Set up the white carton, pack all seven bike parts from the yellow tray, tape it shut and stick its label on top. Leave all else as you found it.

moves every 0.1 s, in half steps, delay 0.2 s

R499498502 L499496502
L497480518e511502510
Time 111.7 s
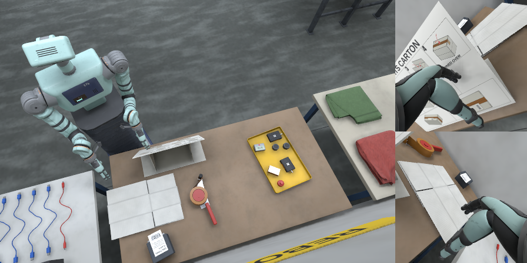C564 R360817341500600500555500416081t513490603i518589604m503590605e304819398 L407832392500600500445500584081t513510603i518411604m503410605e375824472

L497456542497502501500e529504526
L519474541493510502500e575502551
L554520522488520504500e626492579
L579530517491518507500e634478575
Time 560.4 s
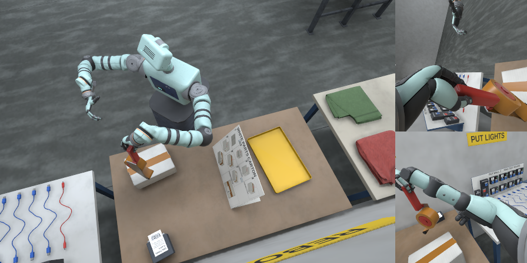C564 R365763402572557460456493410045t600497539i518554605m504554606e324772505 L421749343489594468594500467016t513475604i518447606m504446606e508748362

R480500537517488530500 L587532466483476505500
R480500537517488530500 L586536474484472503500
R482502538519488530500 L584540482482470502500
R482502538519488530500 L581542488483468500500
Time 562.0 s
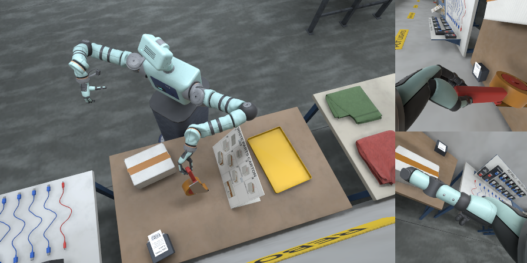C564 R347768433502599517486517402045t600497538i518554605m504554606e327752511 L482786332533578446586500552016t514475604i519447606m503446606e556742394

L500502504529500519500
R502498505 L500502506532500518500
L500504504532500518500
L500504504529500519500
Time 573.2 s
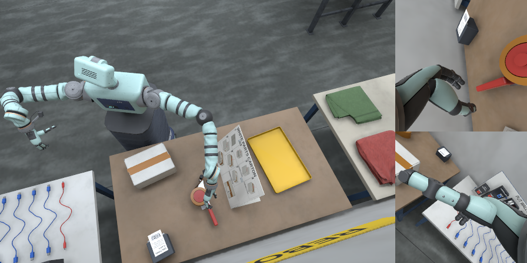C564 R298768365494598517530518406055t595491550i518560607m504557606e246752427 L513827299539589475555500584044t512489605i518432605m503432605e503767399

Ri500516497m500521498
hold
hold
Rt494502500
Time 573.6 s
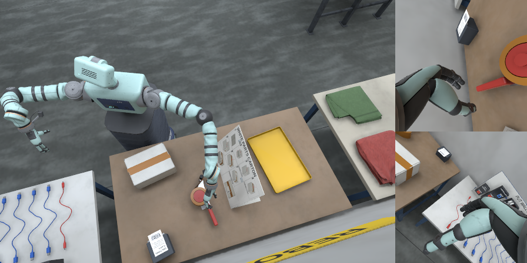C564 R298768365494598517530518406081t522487602i518588605m504586606e246752427 L513827300539588475555500584044t512489605i518432605m503432605e503766399

R488502515500504500500t496505502i500495501m500496500 L480496497497494503500t500495500i500505500m500505500
R463510542500510500500t497510502i500495501 L444496484490484509500
R456512550500510500500t499509501i500496500 L415496475486476514500t500495500i500505500m500505500
R474506531i500501499m500496500 L403494475486472516500t501493499i500504499m500502499
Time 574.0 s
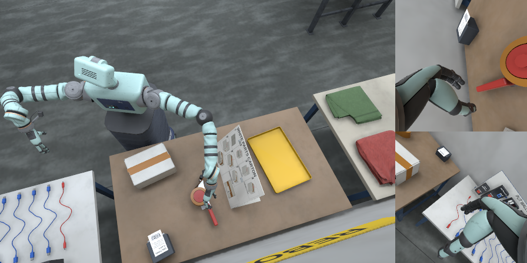C564 R296769367495598517528518406081t513492604i518584606m504587606e245750436 L510827298538589475552502586040t512487605i518434605m503435605e502766398

R492500510501502498500t500504500m500496500 L402496470483472517500t500499500i500501500m500501500
Rt500504500m500496500 L404498466483472517500
R501498498500500500500t500505500i500508498m500496500 L407500468483472517500
Rm500496500 L409496470483472517500t500501500
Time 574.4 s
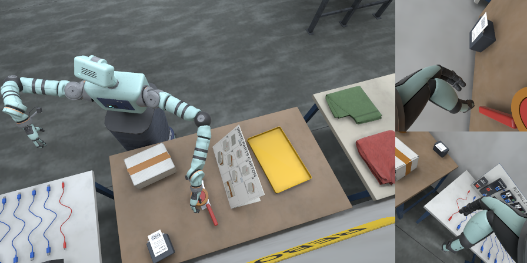C564 R291770372496598517524517405068t513500605i517579607m504582606e245747443 L488827292533590472532518593031t513482604i518438605m503438605e499770392

Rt500504500m500496500 L408494472483472517500i500501500
Rt500504500m500496500 L407494474481472516500
Rt500504500m500495500 L405498473483474517500
Rt500504500m500495500 L404498471483474517500
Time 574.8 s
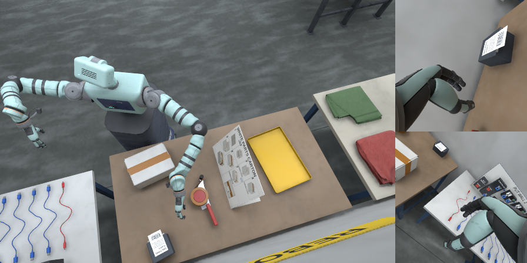C564 R291770372496598517525517405065t513505605i517587605m504578606e245747443 L468827284528590467508532594033t513483605i518438605m503438605e492781383

Rt500504500m500495500 L407498470484472515500e426548447
Rt500504500m500495500 L409498470484472515500e416542450
Rt500504500m500495500 L406498472484474515500e408542455
Rm500495500 L407500474483472517500e398538458
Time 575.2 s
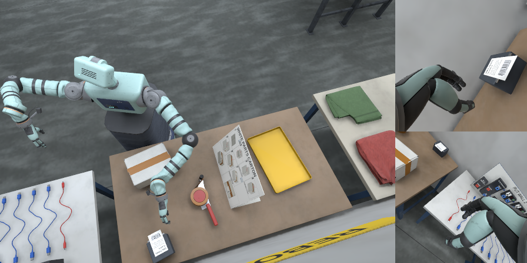C564 R291770372496598517525517405058t513509605i517587605m504572606e245747443 L447827276525589461484543589032t513483605i518439605m503438605e476792372

Rt500503500m500494500 L424516474486476514500
Rt500503500m500494500 L455546473491486507500
Rm500494500 L482554480494494504500
Rt500503500m500494500 L498530493
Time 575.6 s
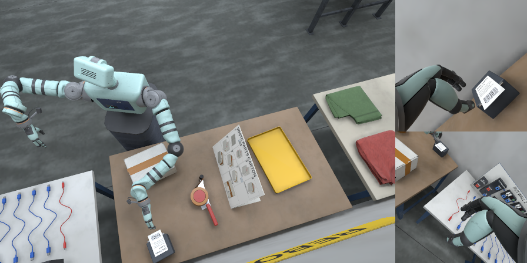C564 R291770372496598517525517405051t513513605i517587605m504565606e245747443 L428830269523587456463549579032t513483605i518439605m503438605e456799365

Rm500494500
Rt500503500m500494500
R501498503t500503500m500494500
Rt500503500m500494500
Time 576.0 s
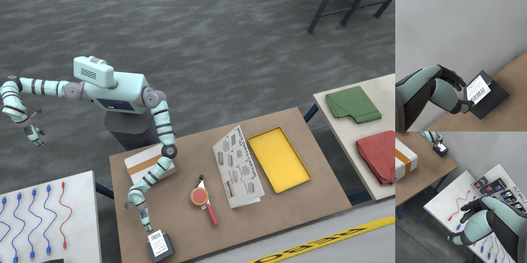C564 R291770372496598517525517405044t513516605i517587605m504558606e245747443 L427836267522587455461550577032t513483605i518439605m503438605e454800365

Rt500503500m500494500
R502498501t500503500m500494499 L504500501
Rt500503500m500494499 L504500501
Rt500503500m500494500 L504498501
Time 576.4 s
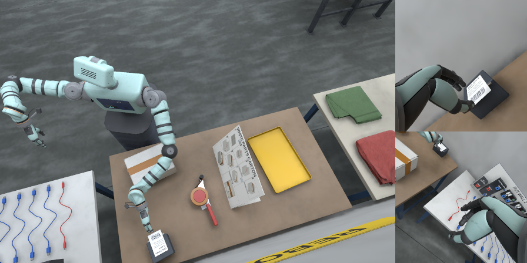C564 R291771372496598517525517405038t513519605i517587605m504551606e245747443 L427836267522587455461550578032t513483605i518439605m503438605e454800365

Rt500503500
Rt500504500m500496500
Rt500504500
hold
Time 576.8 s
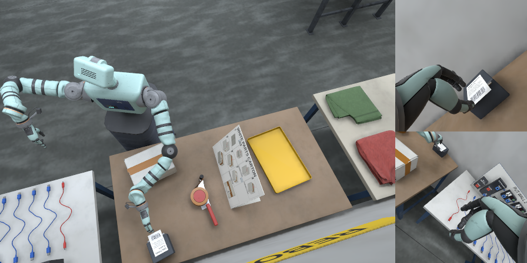C564 R291771372496598517525517405031t513522605i517587605m504544606e245747443 L427837267522587455461550578032t513483605i518439605m503438605e454800365

Rt500504500
Rt500504500
Rt500504500
Rt500504500
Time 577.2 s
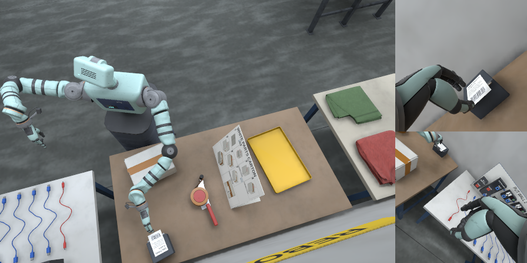C564 R291771372496598517525517405026t513527605i517587605m504542605e245747443 L427837267522587455461550578032t513483605i518439605m503438605e454800365

Rt499504500
Rt499504500
Rt500504500 L501498503
Rt500505500 L505518493
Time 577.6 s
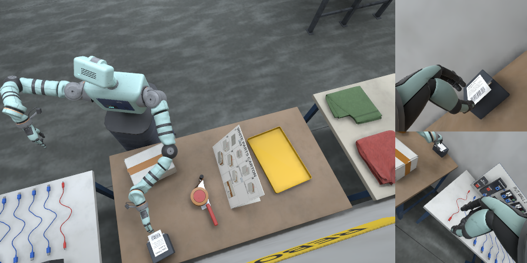C564 R291771372496598517525517405021t513531605i517587605m504542605e245747443 L427837267522587455461550578032t513483605i518439605m503438605e454800365

Rt501505498i500496501m500498499 L511544483
Rt500500499i500499500m499500500 L514548473
Rt500502500i500496500m500499500 L516534468
Ri500496500 L517520472
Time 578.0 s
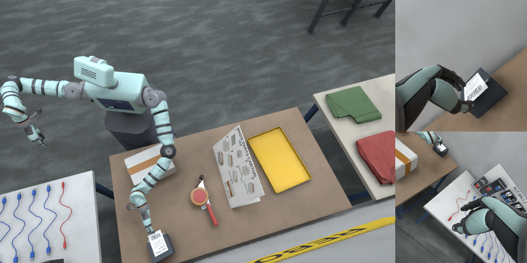C564 R291771372496598517525517405015t513536604i517585606m504542605e245747443 L429843264522587455461550578032t513483605i518439605m503438605e448802364

R503496503i500495500 L515512478
R503496503i500496500 L509504486
Ri500496500
Ri500496500 L503496503
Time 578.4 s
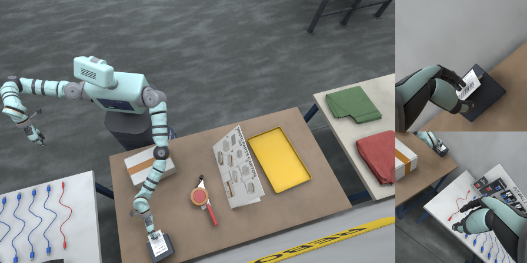C564 R291770372496598517525517405012t513536605i517580606m504542606e245747443 L432849258522587455461550578032t513483605i518439605m503438605e440800362

Ri500496500
Ri500496500
Ri500496500
Ri500496500
Ri500496500 L500496504
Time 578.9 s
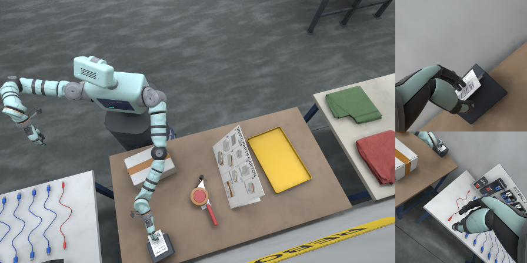C564 R291770372496598517525517405009t513536605i517574605m504542606e245747443 L432849257522587455461550578032t513483605i518439605m503438605e440800362

Ri500496500
Ri500495500 L502496505
Ri501495500
Ri501495500
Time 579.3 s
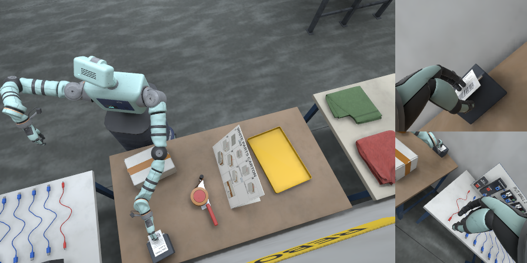C564 R291770372496598517525517405007t513536605i517569605m504542606e245747443 L432849257522587455461550578032t513483605i518439605m503438605e440800362

Ri500495500 Lt500496500i500504500m500504500
Ri500495500 Lt500495500i500505500m500505500
Ri500494500 Lt500495500i500505500m500505500
Ri500494500 Lt500495500i500505500m500505500
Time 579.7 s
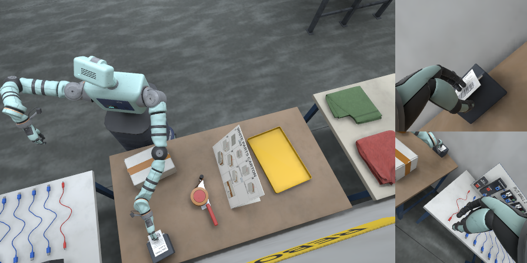C564 R291770372496598517525517405003t513537605i518562605m504542606e245747443 L432849257522587455461550578027t513481605i518442605m503441605e440800362

Ri500494500 Lt500495500i500505500m500505500
Ri500494500 Lt500496500i500505500m500505500
Ri500494500 Lt500495500i500505500m500501500
Ri500494500 Lt500499500i500505500
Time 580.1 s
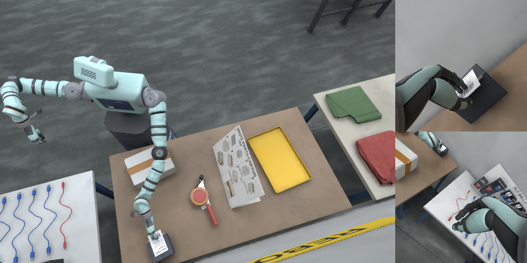C564 R291770372496598517525517405000t513537605i518555606m504542606e245747443 L432849257522587455462550578018t513477605i518447605m503445606e440800362

Ri500494500 Lt500498499i500502500m500502499
Ri500494500 Lt501492498i500505498m500504499
Ri500494500 Lt501491498
Rt500502499i500494499 Lm500503499
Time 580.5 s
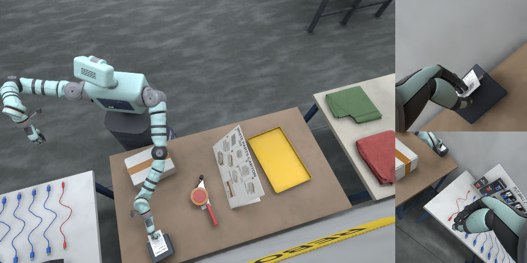C564 R291770372496598517525517405000t513537605i518548606m504542606e245747442 L432848258522586455461550577015t513476605i518449606m503447605e440800362

Rt501511496i499493497m500496498
Rt500504498i500498498m500499499
Ri500499499m500499499
Rt500504499
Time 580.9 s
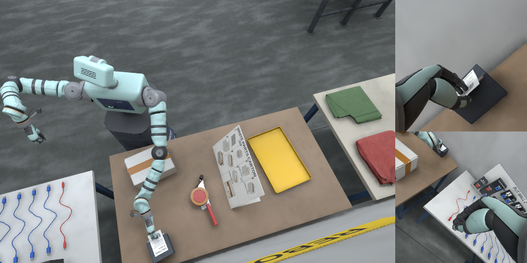C564 R291770372496598517525517405000t513538604i518545605m504541605e245748442 L432848258522586455462550577012t513473604i518450605m503447605e440800362

Rt500504499m500498499
Ri499497499
hold
hold
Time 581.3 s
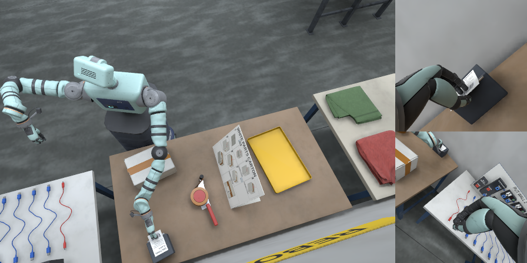C564 R291770372496598517525517405000t513537604i518546605m504542605e245748442 L432848258522586455462550577011t513472604i518450605m503447605e440800362

L503498503t501493498i499505498m500503499
Ri500497499 L500488506t501492497i499506498
L499478508t501491497i499507498m500504499
L498472512i500507498m500503499
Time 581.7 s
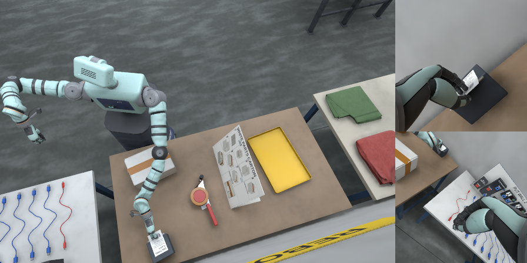C564 R291771372496598517525517405000t513537604i518546605m504542605e245748442 L432847258522586455461550577005t513468603i518451604m503449605e442800362

L494464517t500496499i500508497m500503499e526490499
L492456521t500495499m500503499
L495446519t500494498i499505498
L495432519t500493497i499506498m500503499
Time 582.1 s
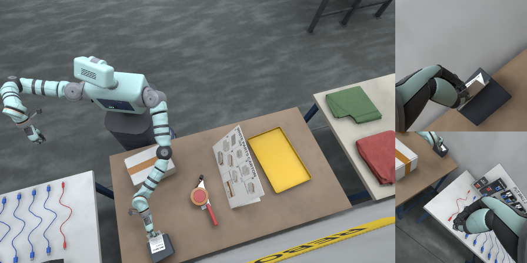C564 R291770372496598517525517405000t513537604i518546605m504542605e245747443 L430840260522587455462550577000t514465602i518456603m503452604e448799363

L493422519t500493497
L493414519i500507497e521474495
L494422517e515472495
L498454512i500507497m500503499
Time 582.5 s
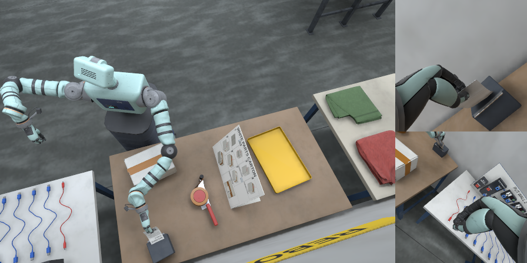C564 R291770372496598517525517405000t513537604i518546605m504542605e245747442 L429824264522587455461550578000t513464602i517456604m503453604e455795363

hold
hold
Lt500492498
hold
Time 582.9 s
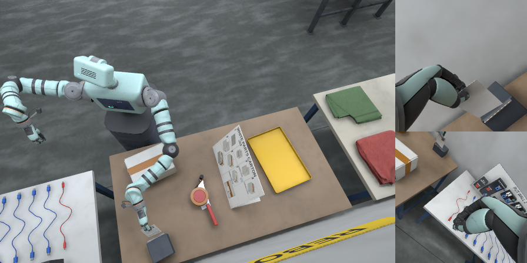C564 R291770372496598517525517405000t513537604i518546605m504542605e245747443 L428818266522587455461550578000t513464602i518456604m503454604e457793363

hold
L501498503t500492497i499508498m501504499
L502498501
hold
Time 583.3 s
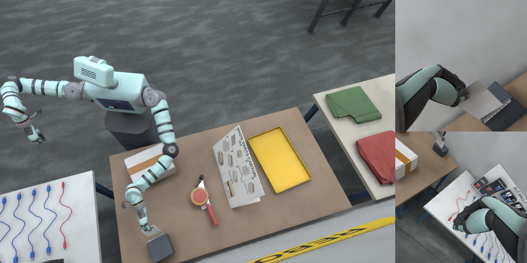C564 R291770372496598517525517405000t513537604i518546605m504542605e245747443 L428819265522587455461550578000t513464603i517456604m503454604e456793363

Lt500490496i500509496m500505498
hold
L501496503 B499502502
B496509511
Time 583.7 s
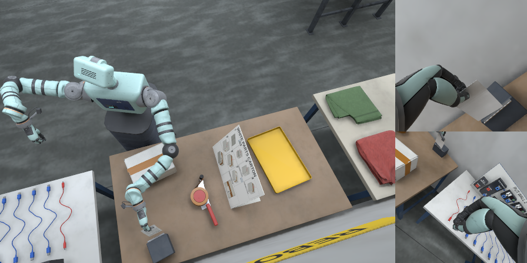C564 R291770372496598517525517405000t513537604i518546605m504542605e245747443 L428819265522587455461550578000t513465603i518457604m504455604e456793363

B490522526
B483534542
B478543553
B475549560
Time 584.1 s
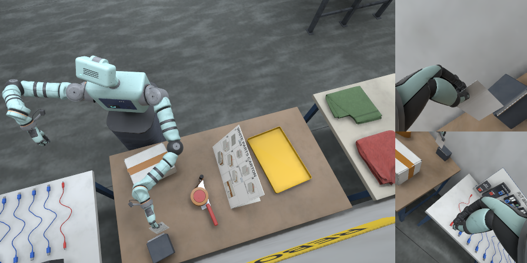C564 R305771368495598517532517407000t513537604i518546605m504542605e256747435 L450819272526587457456550574000t513465603i518457604m503455604e473793372

B474550562
B475547558
B479541550
B484530538
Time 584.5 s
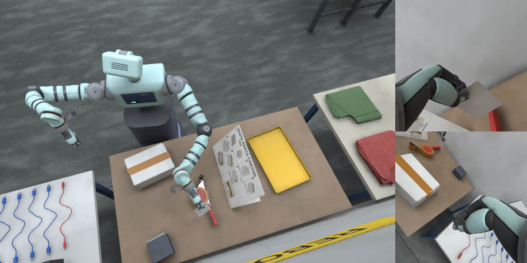C564 R348770366491598515548518414000t513537604i518546605m504542605e284747423 L508819299533587462442550565000t513465603i518457604m503455604e509793400

B491518523
hold
hold
hold
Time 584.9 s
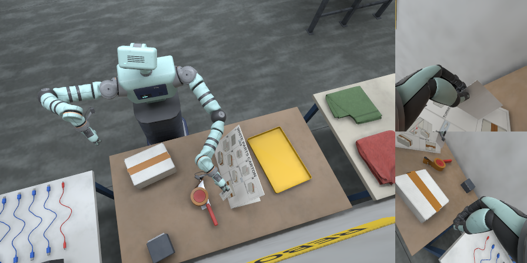C564 R365770368490598514555517418000t513537604i518546605m504542605e297747419 L529819313535587465438550560000t513465603i518457604m503455604e522793413

Lt501490496m500505497
hold
hold
hold
